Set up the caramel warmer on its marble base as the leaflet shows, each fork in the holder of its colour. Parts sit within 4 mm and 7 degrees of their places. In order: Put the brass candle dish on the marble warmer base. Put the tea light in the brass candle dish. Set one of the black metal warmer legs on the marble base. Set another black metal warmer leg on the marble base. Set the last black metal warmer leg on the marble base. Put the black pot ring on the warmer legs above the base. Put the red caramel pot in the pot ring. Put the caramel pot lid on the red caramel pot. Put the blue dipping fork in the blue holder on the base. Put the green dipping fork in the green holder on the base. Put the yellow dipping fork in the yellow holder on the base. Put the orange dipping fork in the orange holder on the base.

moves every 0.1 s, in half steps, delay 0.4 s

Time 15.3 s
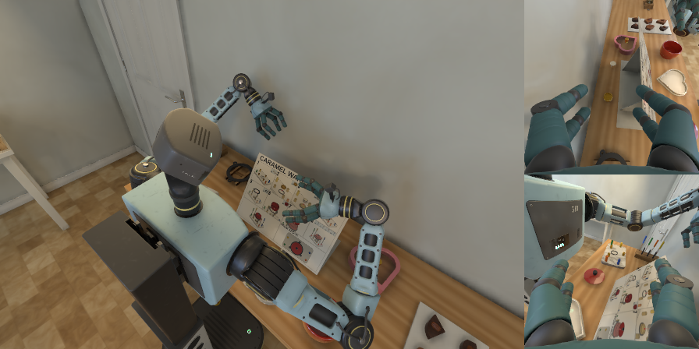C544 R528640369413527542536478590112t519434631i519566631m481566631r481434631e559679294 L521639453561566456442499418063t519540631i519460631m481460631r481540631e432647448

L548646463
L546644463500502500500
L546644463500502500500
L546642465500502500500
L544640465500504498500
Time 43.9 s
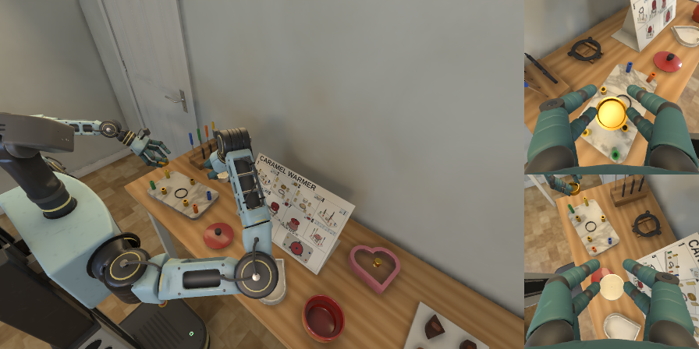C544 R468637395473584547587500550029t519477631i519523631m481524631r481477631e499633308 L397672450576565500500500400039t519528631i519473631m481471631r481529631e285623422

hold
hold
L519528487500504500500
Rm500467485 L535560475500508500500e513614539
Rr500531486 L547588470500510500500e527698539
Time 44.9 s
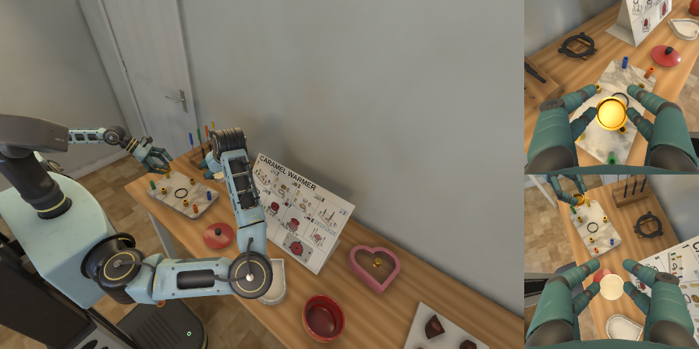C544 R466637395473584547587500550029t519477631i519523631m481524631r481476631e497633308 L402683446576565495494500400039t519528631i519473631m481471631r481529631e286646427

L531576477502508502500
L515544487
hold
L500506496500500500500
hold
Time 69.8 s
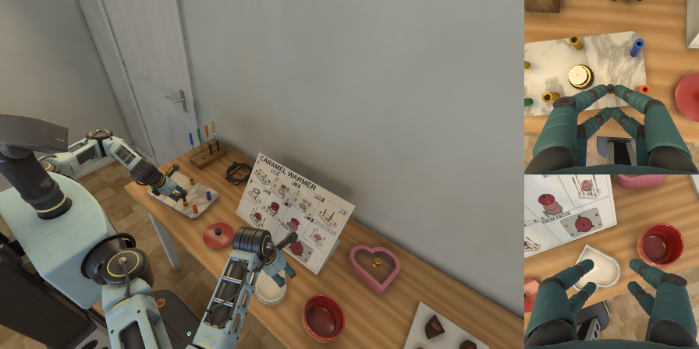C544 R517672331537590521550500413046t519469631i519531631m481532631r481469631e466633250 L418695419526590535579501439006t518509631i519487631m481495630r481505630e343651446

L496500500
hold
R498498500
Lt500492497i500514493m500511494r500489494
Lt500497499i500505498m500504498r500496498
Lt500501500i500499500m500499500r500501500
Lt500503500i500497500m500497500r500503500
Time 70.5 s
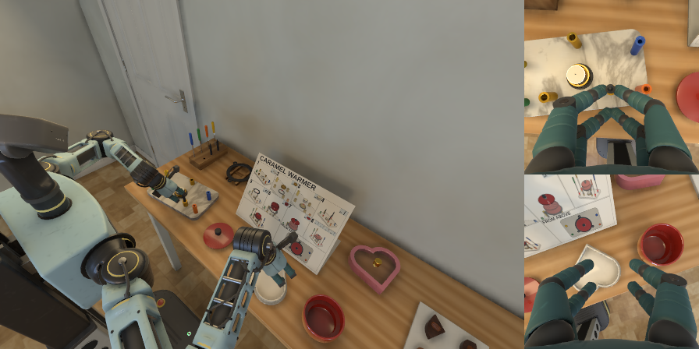C544 R517672331537590521550500413046t519469631i519531631m481532631r481469631e466633250 L418696419526590535579501439006t518509631i519487631m481495630r481505630e343652446

Lt500505500i500495500m500495500r500505500
Lt500510500i500490500m500489500r500512500
Lt500508500i500493500m500489501
Lt500505500i500498500
hold
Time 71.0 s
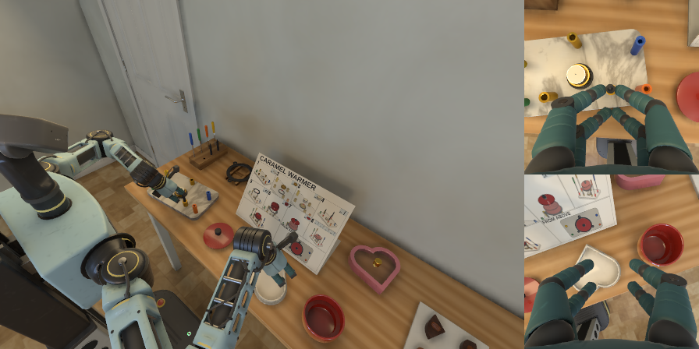C544 R517672331537590521550500413046t519469631i519531631m481532631r481469631e466633250 L417696419526590535579501439012t518513631i519484631m481492630r481508630e343652446

hold
Lr500501500
Lm500499500
hold
hold
L498468500
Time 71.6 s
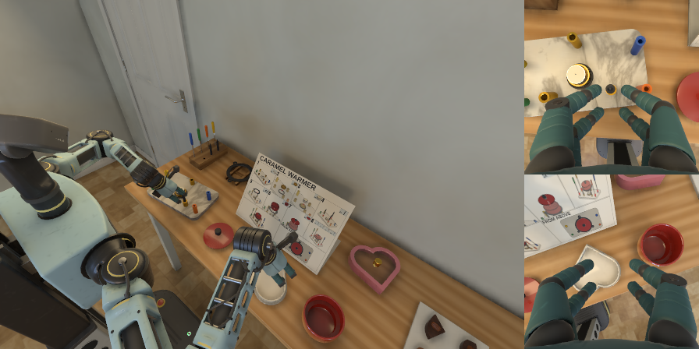C544 R517672331537590521550500413046t519469631i519531631m481532631r481469631e466633250 L418696419526590535579501439024t518520631i519480631m481480631r481519631e343652446

L496436502
L488408512500498500500
L473402527
L450420554500496500500
L427444579500494500500
L410464599500492500500
L402472606500492500500
L400476608500492502500
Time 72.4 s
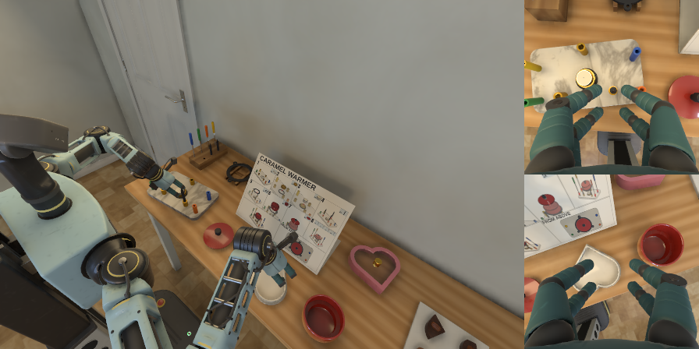C544 R518672331537590521550500413046t519469631i519531631m481532631r481469631e466633250 L416684420526590535579501439024t518520631i519480631m481480631r481519631e342646447

L400478608500492502500
L402478608498492502500
L404478606500492500500
L412480595500492500500
L425484579
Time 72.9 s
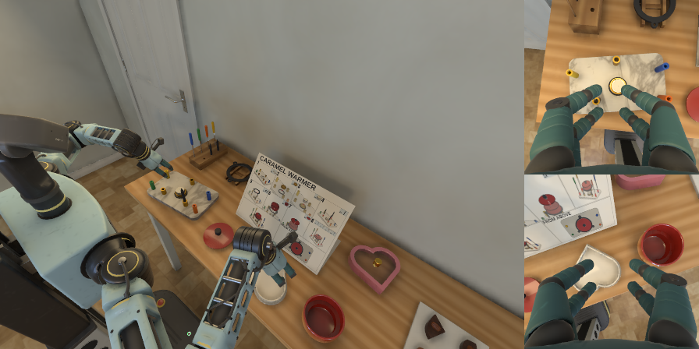C544 R517672331537590521550500413046t519469631i519531631m481532631r481469631e466633250 L398675441524590536582500443024t518520631i519480631m481480631r481520631e311642444

L450488552
L473494527
L490498510500498500500
L496498502
hold
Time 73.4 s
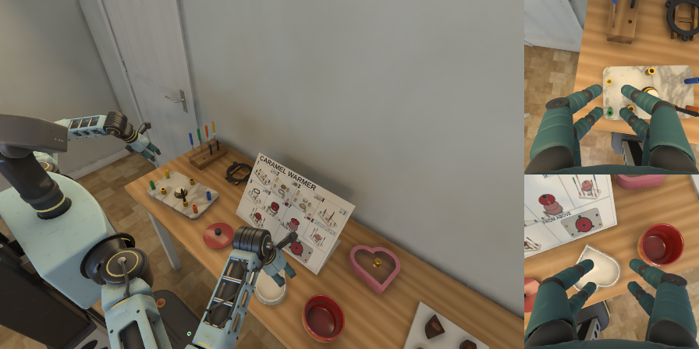C544 R517672331537590521550500413046t519469631i519531631m481532631r481469631e466633250 L381672460523591536585500447024t518520631i519480631m481480631r481520631e294639434

hold
hold
hold
hold
L500500498
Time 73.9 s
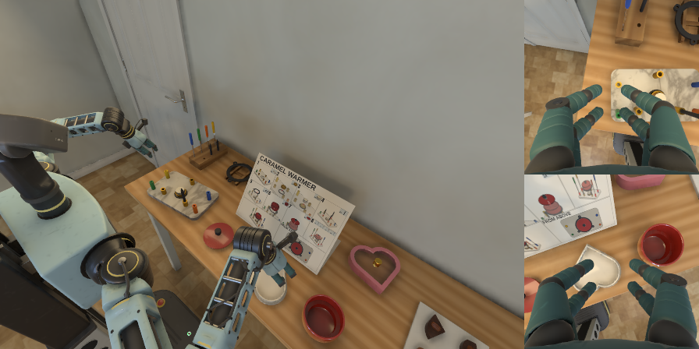C544 R517672331537590521550500413046t519469631i519531631m481532631r481469631e466633250 L379671462522591536585500447024t518520631i519480631m481480631r481520631e293639434

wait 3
B501498500
B504492500
B509482500
B514472500
B519463500
B522455500
B525449500
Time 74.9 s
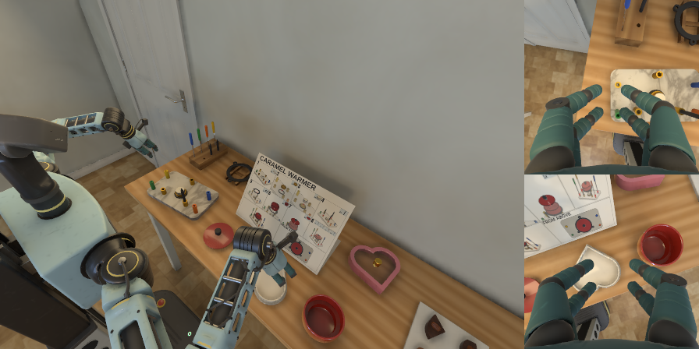C544 R519671331537590521550500413046t519469631i519531631m481532631r481469631e470633249 L381671462523591536585499447024t518520631i519480631m481480631r481520631e297639433

B528444500
B530441500
B530439500
B530439500
B530441500
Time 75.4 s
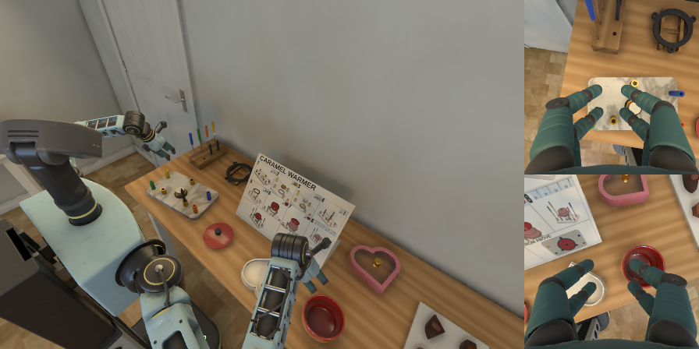C544 R544672325537590521550500413046t519469631i519531631m481532631r481469631e497633244 L406671457522591536585500447024t518520631i519480631m481480631r481520631e324639428

B528444500
B526449500
L494500500500500500500 B522455500
B519462500
B515470500
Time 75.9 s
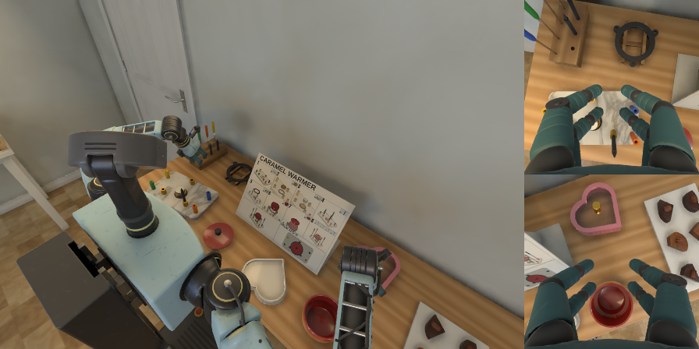C544 R580672318537591521550500413046t519469631i519531631m481532631r481469631e532633237 L442671450522591536585500447024t518520631i519480631m481480631r481520631e359639421

B510480500
B505490500
hold
hold
hold
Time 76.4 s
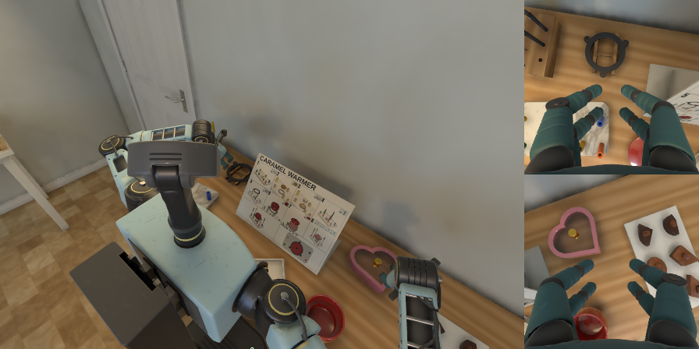C544 R602672314537591521550501413046t519469631i519531631m481532631r481469631e550633233 L464671445522591536585500448024t518520631i519480631m481480631r481520631e377639417

hold
hold
hold
hold
hold
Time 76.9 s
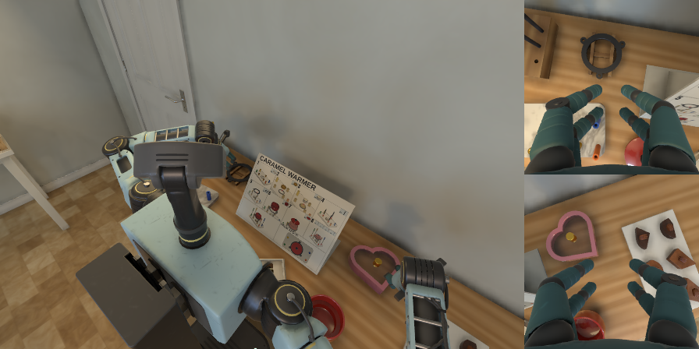C544 R603671314537590521550500413046t519469631i519531631m481532631r481469631e553633233 L465671445522591536585500448024t518520631i519480631m481480631r481520631e380639417

hold
hold
L498500504
L485506525500492500500
L470516553500486500500
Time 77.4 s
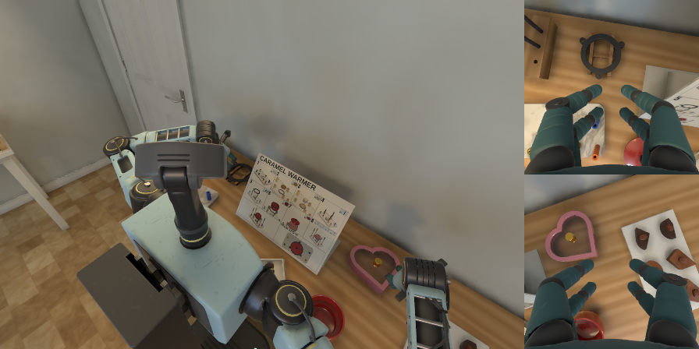C544 R604672314537590521550500413046t519469631i519531631m481532631r481469631e553633233 L466671445522591536585500447024t518520631i519480631m481480631r481520631e380639417

L457524582500478500500
L448530600502472500500
L444532612502470500500
L442532616502468500500
L440532616502468500500
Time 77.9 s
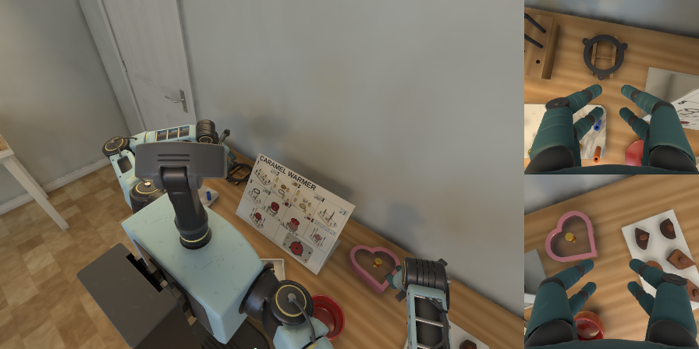C544 R604672314537590521550500413046t519469631i519531631m481532631r481469631e553633233 L465672448521591536587500450024t518520631i519480631m481480631r481520631e379639416

L440532616502468500500
L440534616502468500500
L440534616504468500500
L442534616504468500500
L442532614504468500500
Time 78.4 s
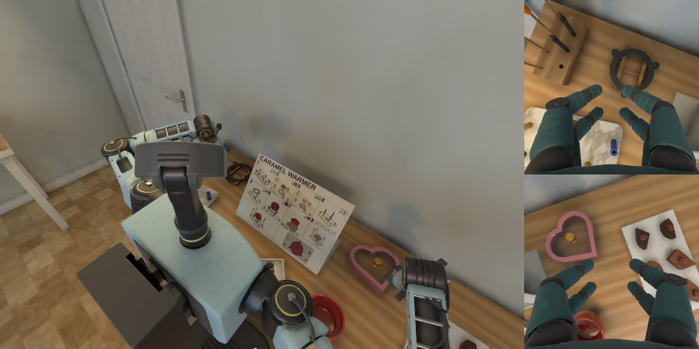C544 R604672314537590521550500413046t519469631i519531631m481532631r481469631e553633233 L453679472513591540595500470024t518520631i519480631m481480631r481520631e379640416

L448528602502472500500
L457524584502476500500
L470514555
hold
L494500510
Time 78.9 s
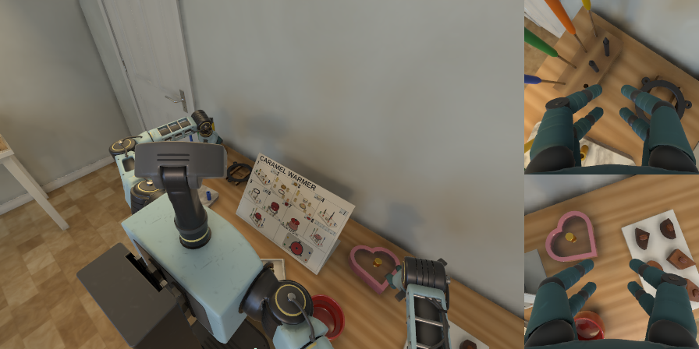C544 R604672314537590521550500413046t519469631i519531631m481532631r481469631e553633233 L441686495504591542600500491024t518520631i519480631m481480631r481520631e385643420

hold
hold
hold
hold
hold
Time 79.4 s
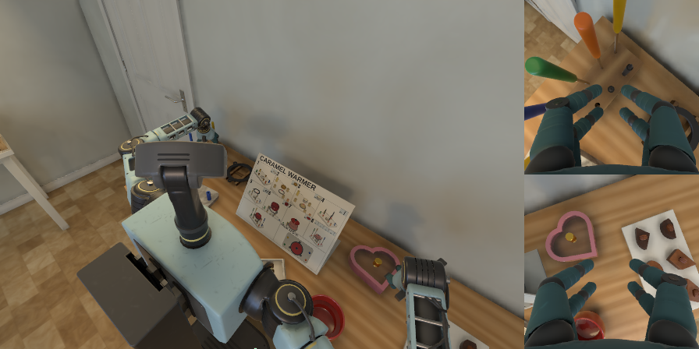C544 R604672314537590521550500413046t519469631i519531631m481532631r481469631e553633233 L437689504501591542600500499024t518520631i519480631m481480631r481520631e388644422

L498516498
L498532498502500500500
L498542498
L500544498
L500542498
L500536498
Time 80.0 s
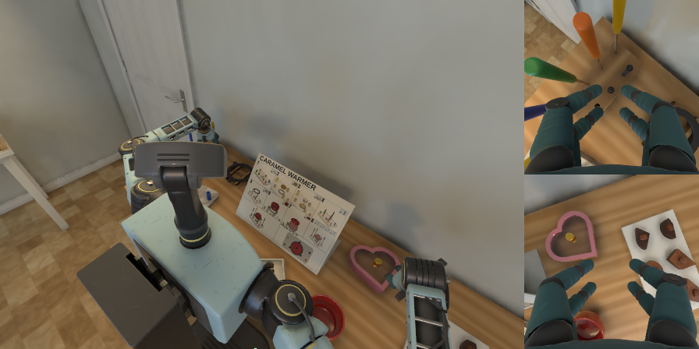C544 R604672314537590521550500413046t519469631i519531631m481532631r481469631e553633233 L437690504500590543600500499024t518520631i519480631m481480631r481520631e388644422

L498526498
hold
hold
hold
hold
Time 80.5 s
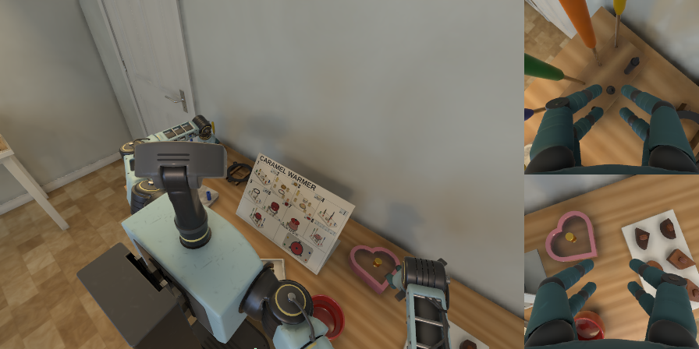C544 R604672314537590521550500413046t519469631i519531631m481532631r481469631e553633233 L437698504500590543600500499024t518520631i519480631m481480631r481520631e388646421

Lt500495500i500504500m500505500r500496500
L500500496
L500500496500498500500t500495500i500504500m500505500
Lt500495500i500504500m500505500r500496500
L500498498t500495500i500504500m500505500
Lt500495500i500504500m500505500r500496500
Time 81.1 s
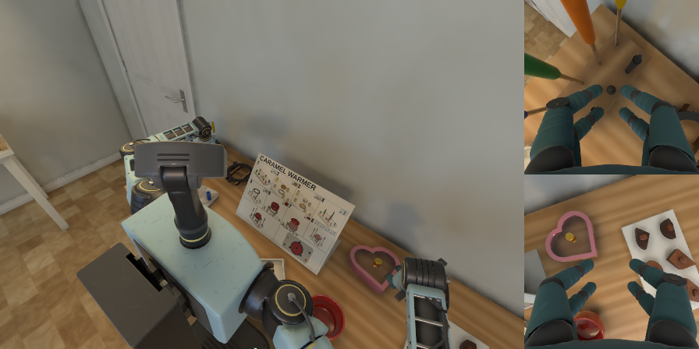C544 R604672314537590521550500413046t519469631i519531631m481532631r481469631e553633233 L437699504500590544600500499019t518517631i519482631m481483631r481517631e388647421

Lt500495500i500504500m500505500r500496500
Lt501500500i500499500m500505500
Lt500501500m500505500r500496501
Lm500505500r500496501
Lr500496501
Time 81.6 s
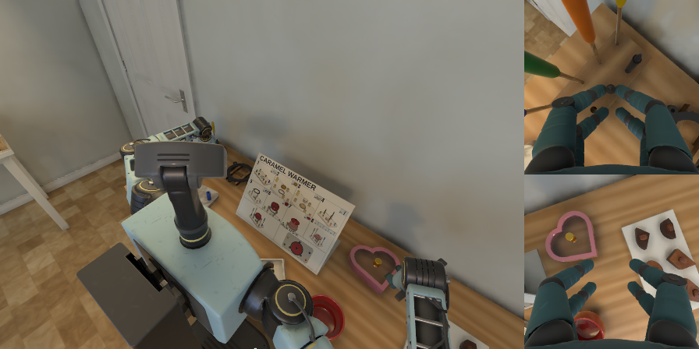C544 R604672314537590521550500413046t519469631i519531631m481532631r481469631e553633233 L437699504500590543600500500009t518511631i519486631m481490631r481512631e388647421

Lr500495500
Lt500495498i500507498m500506497r500494497
Lt500494499i500505500m500502499r500496499
Lt500498500i500501500r500497499
Lt500496498i500507497m500508496r500491496
Lt500492496i500514494m500515493r500484493
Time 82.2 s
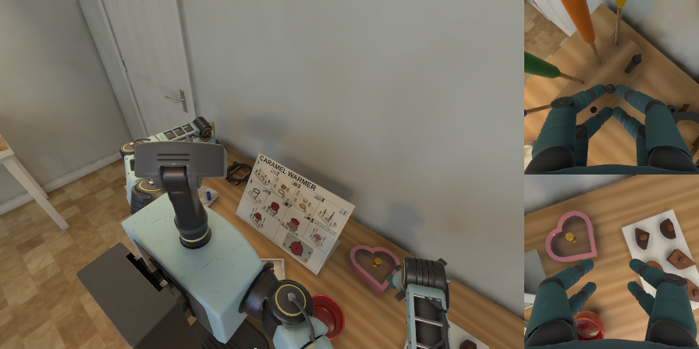C544 R604672314537590521550500413046t519469631i519531631m481532631r481469631e553633233 L437699504500590543600500500011t519512632i519484631m481494632r481508632e388647421

Lt500489494i500519491m500519489r500480489
Li500517492m500519490r500481490
Li500517492
Lt500490496
hold
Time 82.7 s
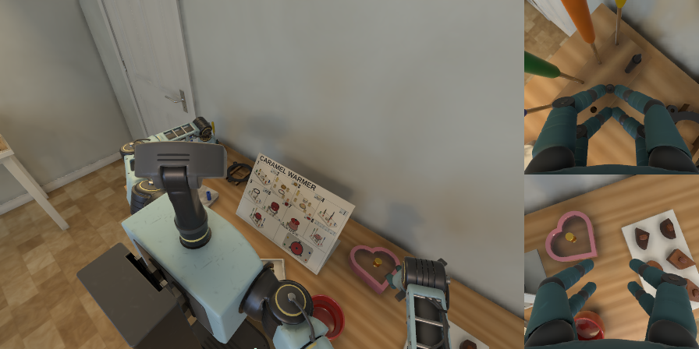C544 R604672314537590521550500413046t519469631i519531631m481532631r481469631e553633233 L437699504500590543600500500007t518509631i519486631m481495631r481506631e388647421

hold
hold
hold
hold
hold
L500472498
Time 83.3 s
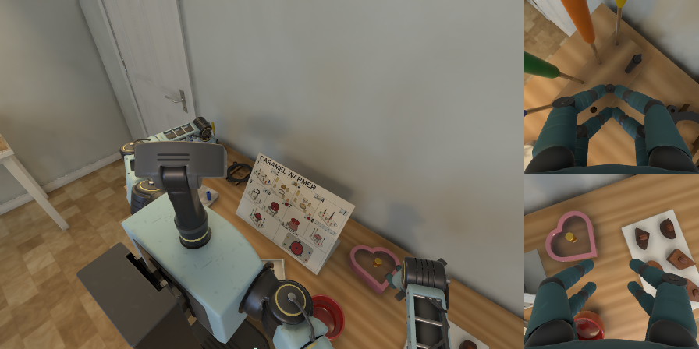C544 R604672314537590521550500413046t519469631i519531631m481532631r481469631e553633233 L437699504500590543600500500006t518509630i519487631m481495631r481506631e388647421

L500448498e500484502
L500426498e500480502
L498418494e498474502
L493418476500496500500e488476496
L488426453500492500500
L479450421500484500500
L472476393500478502500
L467494375498472502500
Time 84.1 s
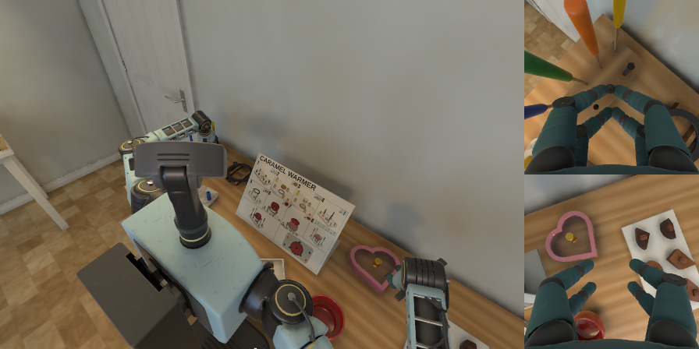C544 R604672314537590521550500413046t519469631i519531631m481532631r481469631e553633233 L437689504500590544600500500006t518509630i519487631m481495631r481506631e387643421

L463502366498470502500
L463506364498470500500
L463506362498472500500
L463508362498472500500
L465510367498472502500
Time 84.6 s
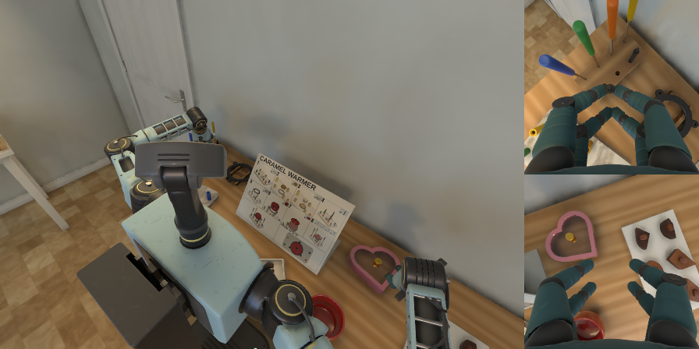C544 R604672314537590521550500413046t519469631i519531631m481532631r481469631e553633233 L433681489495590544599500511006t518509630i519487630m481495631r481506631e378640415

L470520389498476502500
L477532415498482502500
L486528447498488500500
hold
hold
